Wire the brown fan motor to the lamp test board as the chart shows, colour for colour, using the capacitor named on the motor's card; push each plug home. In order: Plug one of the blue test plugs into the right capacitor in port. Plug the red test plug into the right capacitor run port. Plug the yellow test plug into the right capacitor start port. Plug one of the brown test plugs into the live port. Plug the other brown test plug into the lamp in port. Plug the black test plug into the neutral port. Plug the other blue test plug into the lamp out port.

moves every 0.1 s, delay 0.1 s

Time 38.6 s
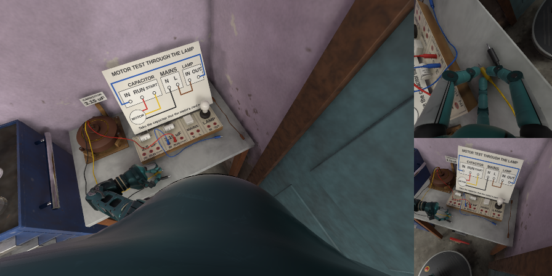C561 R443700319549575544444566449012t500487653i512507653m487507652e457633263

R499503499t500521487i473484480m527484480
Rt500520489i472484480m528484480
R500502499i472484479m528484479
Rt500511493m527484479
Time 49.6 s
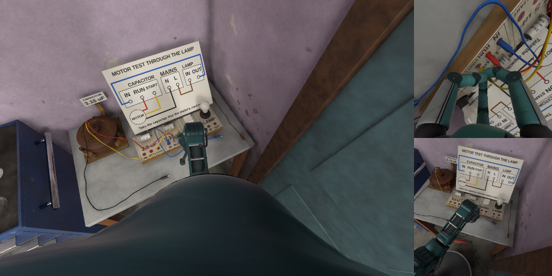C561 R471689358455568558453427550000t500500644i510506651m490506650e497644268

Ri473486480m526486481
Ri473486479m526486480
R500505500i473486479m526486480
R500508500i473486479m526486480
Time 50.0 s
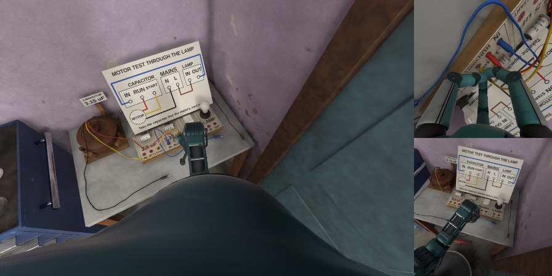C561 R471689358455568559453427549000t500500644i510506651m490506650e497644268

R500511500i473486480m526486481
R500511500i473486480m526486480
R500512499i473486479m526486480
R500513500i473486479m526486480
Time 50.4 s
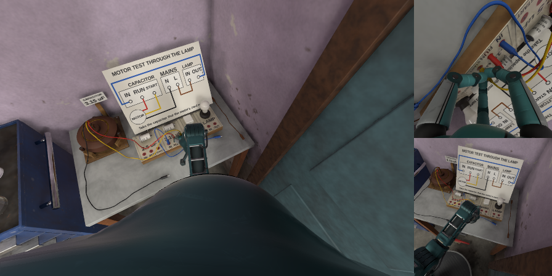C561 R470691358455567559454426549000t500500644i510506650m490506650e497644268

R500513500i473486480m526486481
R500510500i475485481
hold
hold
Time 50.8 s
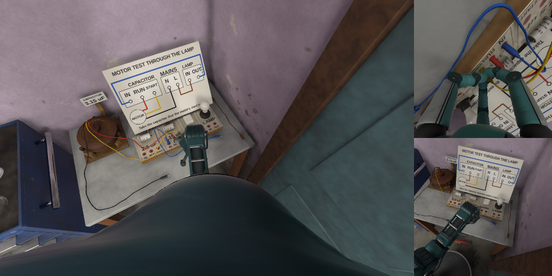C561 R470692358455567559454426548000t500500644i510506650m490506650e497644268

R500507500t500503498i486492492m514492492
R500505500t500499500i499500500m501500500
R499504501i501500500m499500500
R499501502t500499500i501501500m499501500
Rt500499500i501501500
